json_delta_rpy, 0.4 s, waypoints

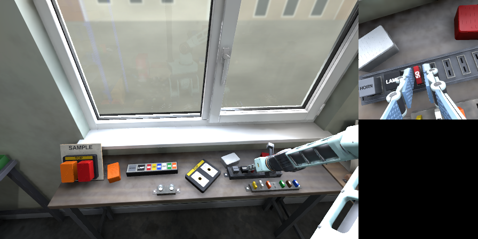R 595 -119 61, 48 13 -87, 27 -96 0, 19. Base. Camera 5 154 777, 78 17 -60, 22 -98 0

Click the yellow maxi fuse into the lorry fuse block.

{"arm": {"position": {"x": -32.0, "y": -2.7, "z": 28.5}, "rotation": {"roll": -0.2, "pitch": 0.4, "yaw": 0.0}}, "base": {"forward": 0.1, "left": 0.0, "turn_left": 0.0}}
